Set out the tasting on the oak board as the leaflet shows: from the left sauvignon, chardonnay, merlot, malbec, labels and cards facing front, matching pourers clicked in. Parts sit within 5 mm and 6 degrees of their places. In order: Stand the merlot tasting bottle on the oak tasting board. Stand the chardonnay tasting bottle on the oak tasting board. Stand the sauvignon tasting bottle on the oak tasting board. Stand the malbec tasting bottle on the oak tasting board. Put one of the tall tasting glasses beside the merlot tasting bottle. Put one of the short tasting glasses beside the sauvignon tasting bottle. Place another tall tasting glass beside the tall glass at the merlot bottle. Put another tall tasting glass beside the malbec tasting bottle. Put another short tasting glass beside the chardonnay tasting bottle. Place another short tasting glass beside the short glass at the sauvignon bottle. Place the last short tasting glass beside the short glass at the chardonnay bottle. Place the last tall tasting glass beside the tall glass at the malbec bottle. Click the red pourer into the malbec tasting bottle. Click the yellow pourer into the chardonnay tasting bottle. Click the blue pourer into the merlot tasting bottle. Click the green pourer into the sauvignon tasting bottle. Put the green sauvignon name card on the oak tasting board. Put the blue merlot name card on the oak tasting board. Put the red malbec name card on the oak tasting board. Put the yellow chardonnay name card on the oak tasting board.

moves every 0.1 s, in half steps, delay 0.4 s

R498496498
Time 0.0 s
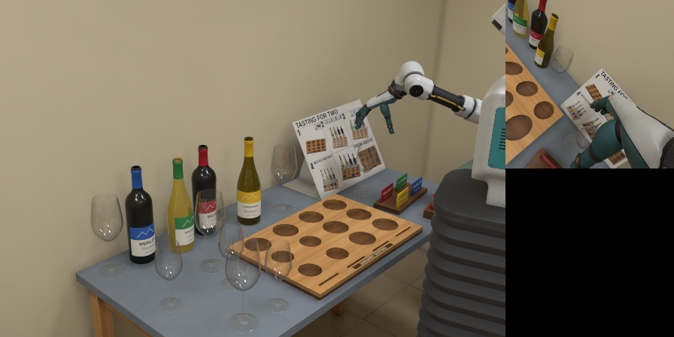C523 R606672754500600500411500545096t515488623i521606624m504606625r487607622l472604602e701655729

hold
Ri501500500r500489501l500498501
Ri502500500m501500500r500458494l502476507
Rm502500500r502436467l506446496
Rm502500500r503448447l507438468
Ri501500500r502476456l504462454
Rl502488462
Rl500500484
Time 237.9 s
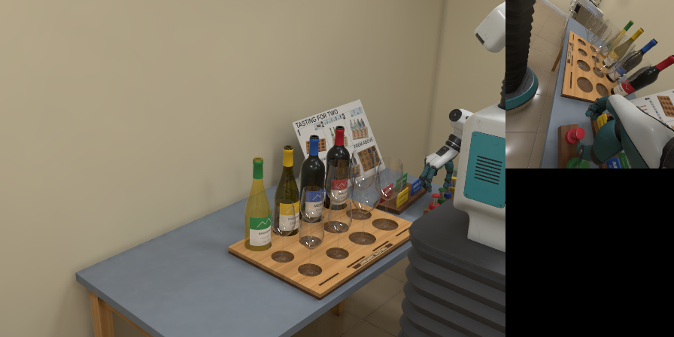C523 R658715729500600500405500468052t515513624i524580625m506581625r490540566l479539560e706657665

R500508498
R500522498
R500542500
R500556500
R500558498
R500546498
R500530498
R498518498
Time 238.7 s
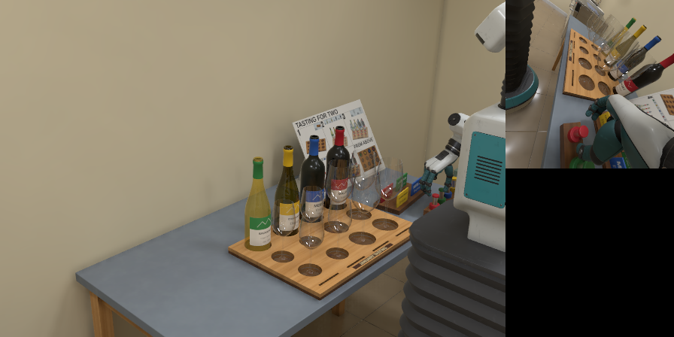C523 R658720729500600500405500468052t515513624i524580625m506581625r490540566l478539559e703660665

R498506498
R500500496
hold
hold
hold
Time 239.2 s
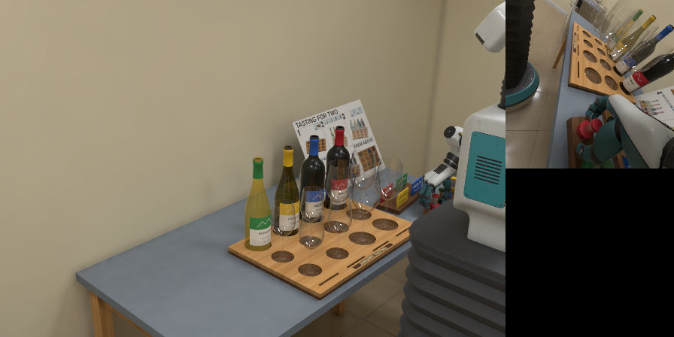C523 R658732729500600500405500468052t515513624i524580625m506581625r490540566l478539559e696665664

Rt500505500i500495500m500496500
hold
Ri500495500m500496500
Rt500504500i500495500m500496500
Ri500496500m500496500
Rt500503500i500496500m500496500
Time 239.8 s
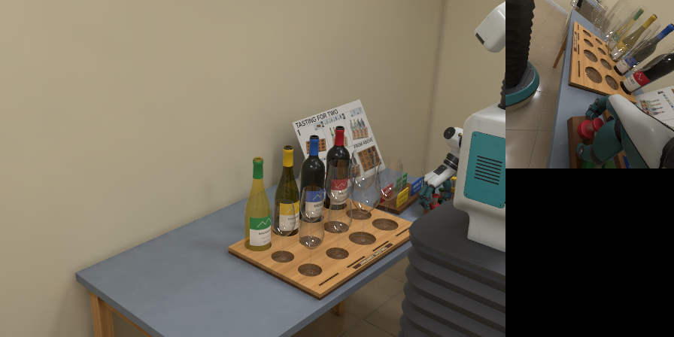C523 R658732729500600500405500468051t515514624i524579625m506580625r490540566l478539559e696665664

Rt500503500i500496500m500496500
Rt500503500i500496500m500496500
Rt500503500i500496500m500496500
Rt500503500i500496500m500496500
Rt500503500i500496500m500496500
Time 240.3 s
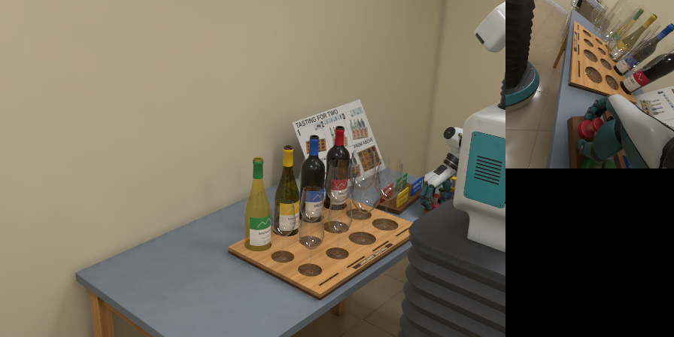C523 R658732729500600500405500468037t515520624i524572625m506573625r490540566l478539559e696665664

Rt499500500i499500500m500496500
Rt500499500i500501500m501496500
Rt501514497i499493498m500495498r500501498l501500499
Rt503529491i498485496m500489495r500500497l501500497
Rt502526492i498487496r500500497
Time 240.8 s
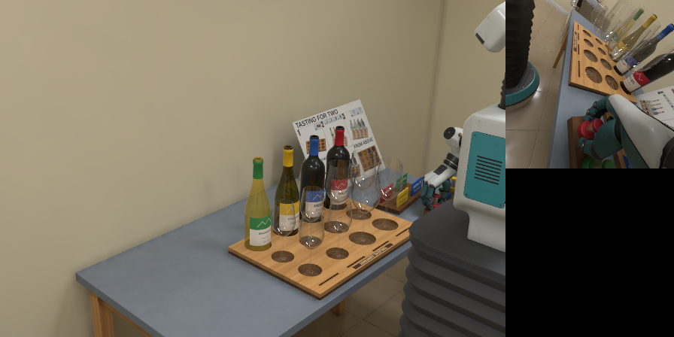C523 R658732729500600500405500468028t515523624i524566625m506567625r490540566l478539559e696665664

Rt502525492r500500497
Rt502527491i498487496m499488495r500500497l501501497
R498492498r500500497
R498486498r500500497
R498474496t503526491r500500497l500500498
R500460496
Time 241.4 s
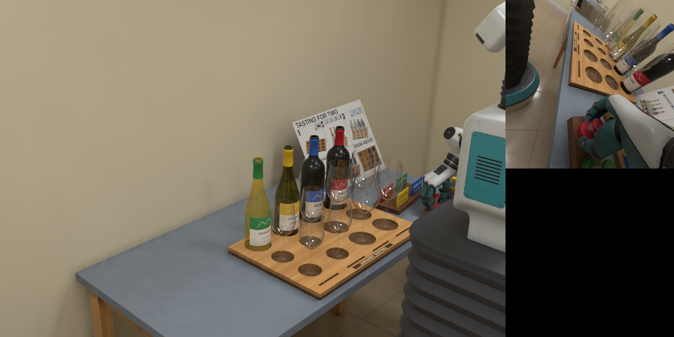C523 R658732729500600500405500468025t515526624i524565625m506566625r490540563l479539557e696665664

R500440498
R500420498r500501498l500501498
R500402496
R500388496t503528490i498485495m500487494
R496382498t503530489i498484495m500486494r500501499l500501499
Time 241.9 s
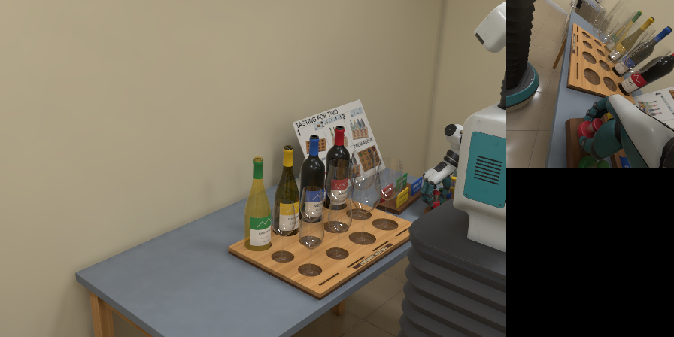C523 R658728729500600501405500468025t515526624i523565625m505566625r490540559l479540553e698663664

R492384499t504533487i498482494m500484493
R482384498500502500500t504537484i497481493m500483492r499502499
R474384499i497481493
R466390500498504500500
R453394503498506502500
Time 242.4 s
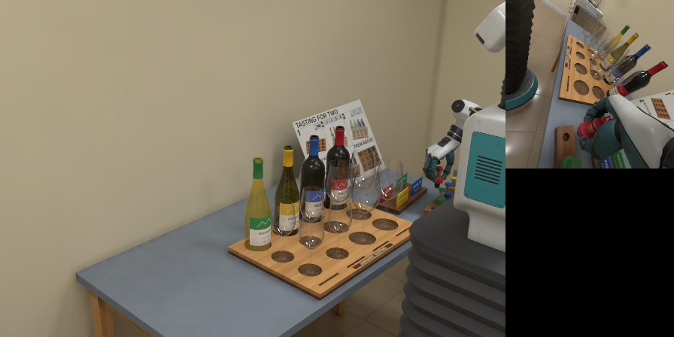C523 R658704729500600501405501468024t515526624i524565625m505566625r490541557l479541551e710650666

R439402506500506502500
R427410506500508500500
R417422507500508500500
R404432510500510500500
R396444511500510500500
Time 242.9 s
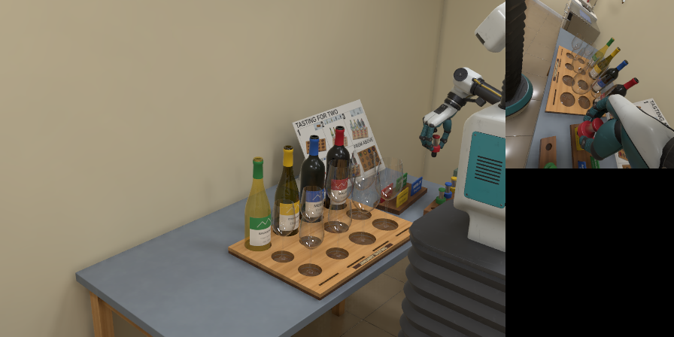C523 R651676730500600500404500471024t515526624i524565625m506566625r490542556l478542551e709642671

R392458511500512498500
R390470509500512498500
R389478508502512500500
R388486510502512500500
R388494512502512500500
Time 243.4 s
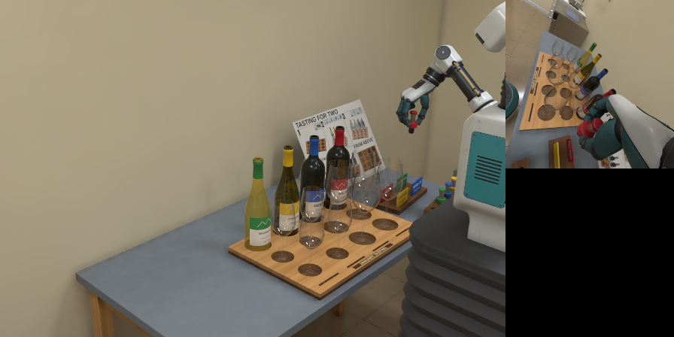C523 R630658733499600500402499478024t515526624i524565625m506566625r490542556l478542551e682648678

R386498512502512500500
R390498511502512500500
R398498509502510500500
R415500507504510500500
R437500505504508500500
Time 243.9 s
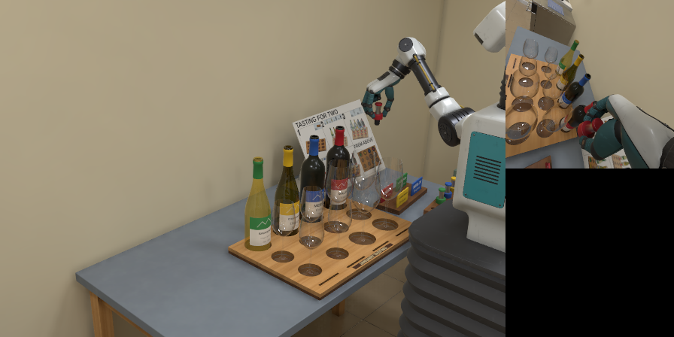C523 R601653737500600499401500488024t515526624i524565625m506566625r490542556l478542551e650644679

R461500504
R480500502502502500500
R492500499
hold
hold
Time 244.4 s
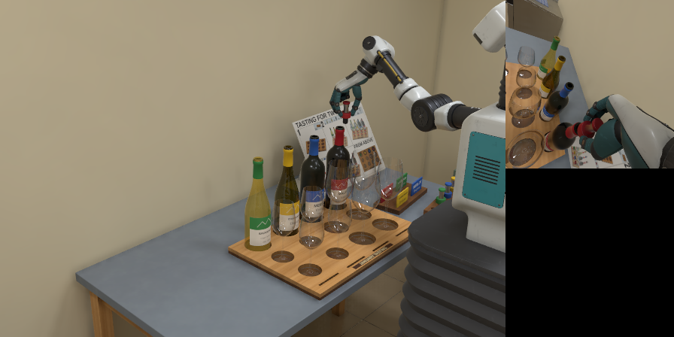C523 R577653739500600500400500497024t515526624i524565625m506566625r490542556l478542551e630632675

hold
hold
R501498494
R501502492
R501508492
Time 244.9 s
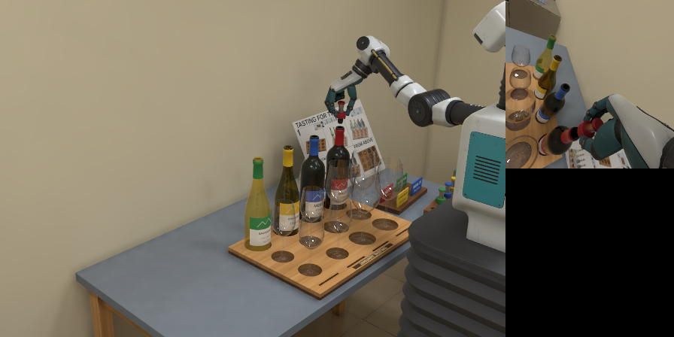C523 R574654740500600500400500498024t515526624i524565625m506566625r490542556l478542551e628629674

R501514492
R501520494
R501520494
R500520496
R500518496
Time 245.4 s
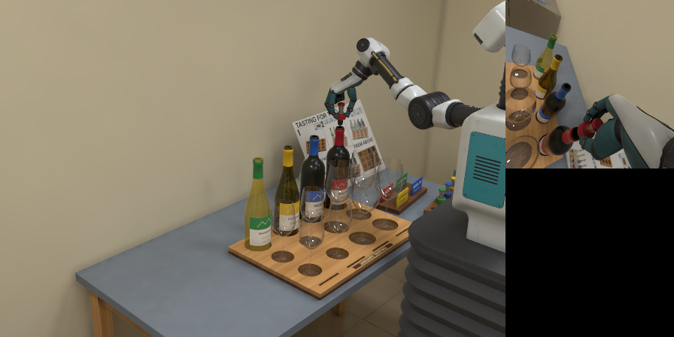C523 R574655740500600501400500498024t515526624i524565625m506566625r490542556l478542551e629631674

R500514498
R500506498
hold
R500498496
hold
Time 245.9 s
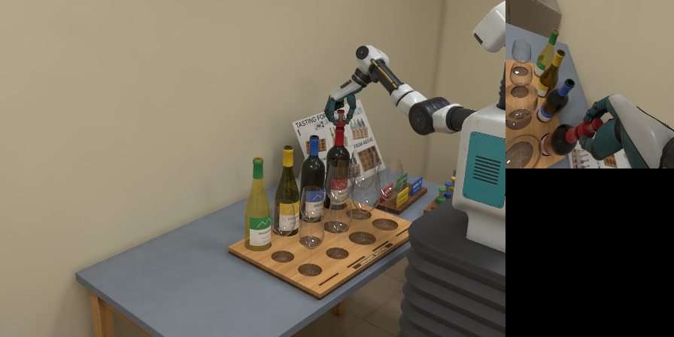C523 R574661740500600500400500498024t515526624i524565625m506566625r490542556l478542551e629634673

hold
R500504496500502500500
R500512496
R500516496
R500522496
R500522496
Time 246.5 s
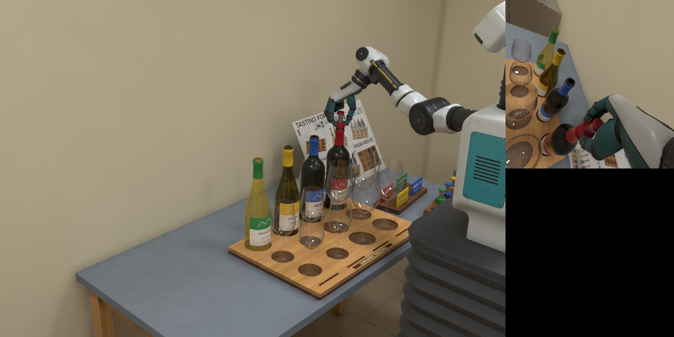C523 R574662740500600501400500498024t515526624i524565625m506566625r490542556l478542551e629635673

hold
R500512498
R500502498
R500496498
R500490496
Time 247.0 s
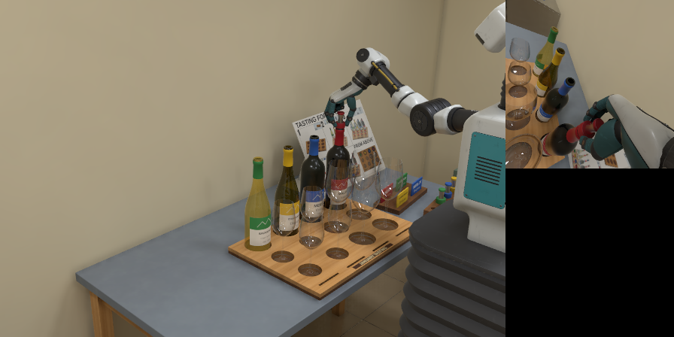C523 R574662740499600501400499499024t515526624i524565625m506566624r490542556l478542551e630635673

hold
R501490494
hold
hold
Rt502520494i499490497m500491497
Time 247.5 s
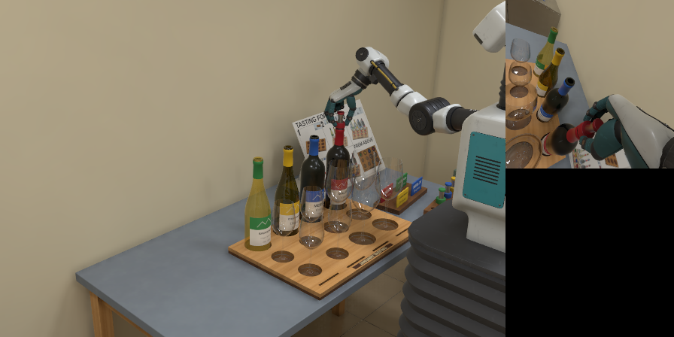C523 R574662740500600500400500499024t515526624i524565625m506566624r490542556l478542551e629635673

Rt500500499i500499500m500499500
Rt500498500i500502500m500502500
Rt500496500i499504500m500504500
Rt500491500i500511500m500511500r500499502l500499501
Rt500486500i500515500m500514500r501497503l501498505
Rt500491500i500511500m500509500r500498506l500499504
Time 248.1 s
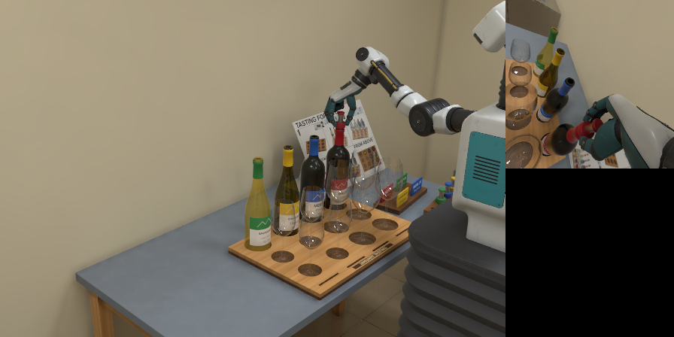C523 R574662740500600500400500499027t515524624i524566625m506567625r490542556l478542551e629635673

Ri500505500r500499504l501498504
Rt500501500r500500503l500499504
Rr500500502l501499504
R500492496r500500502
R500484496r500500502
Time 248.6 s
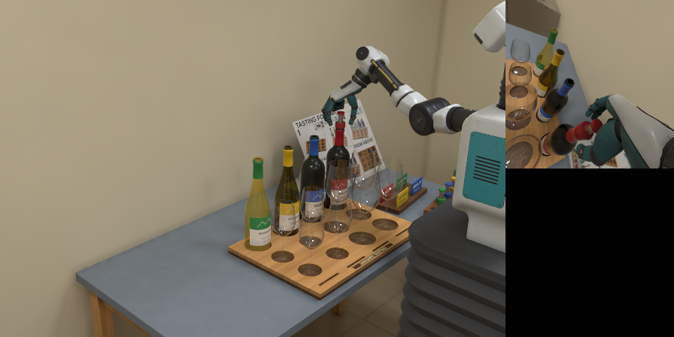C523 R574661740500600500400500499053t515512624i524581625m506580625r490540560l478540555e629635673

R500466496r500500502l500500501
R502448496r500500502
R512438497500504500500
R528438499500508500500
R552446505500516500500
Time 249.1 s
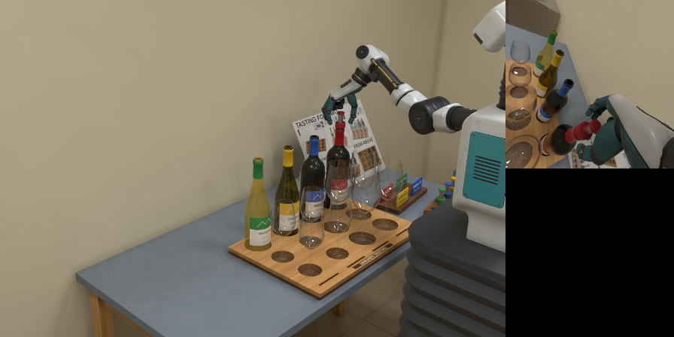C523 R574660740500600500400500499052t515513624i524581626m506580625r490540564l479539559e629634673

R575456510500524500500
R593470514500528500500
R603478517500530500500
R601486515498530500500
R599492514498530500500
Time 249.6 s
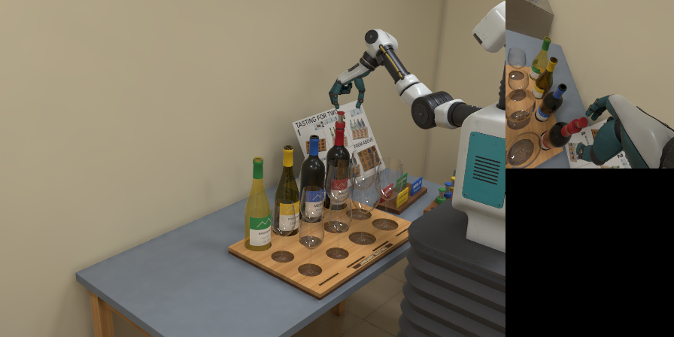C523 R582646741500600501400500507052t515513624i524581626m506580625r490540566l479539559e631631675

R591494514500528500500
R579496512500526500500
R560496506500518500500
R540498502498512500500
R522496500500508500500
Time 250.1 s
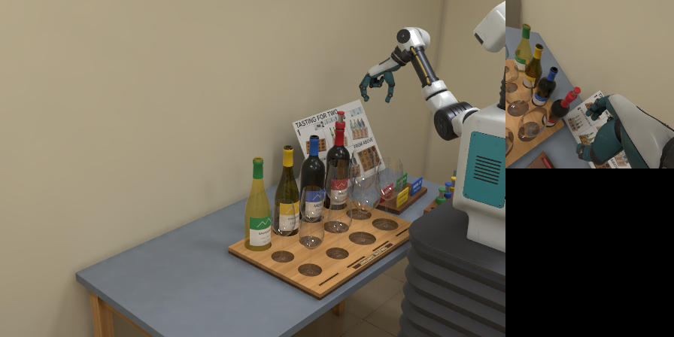C523 R607643746500600500405500533052t515513624i524581626m506580625r490540566l479539559e649640680

hold
R500496496500500500500
hold
hold
B500499499
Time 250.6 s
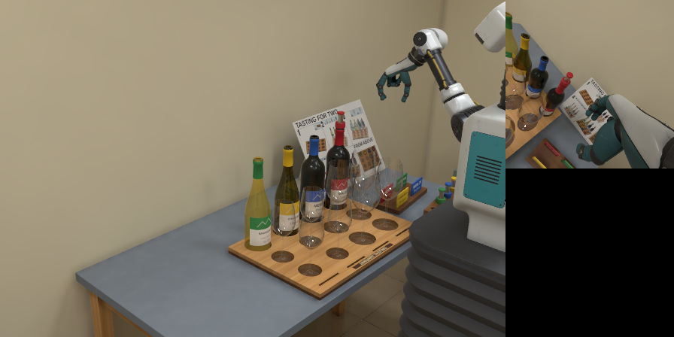C523 R619643748500600500411500545052t515513624i524581626m506580625r490540566l479539559e662644681

B501493490
B501483473
R506498503 B502472456
B502464445
B502460440
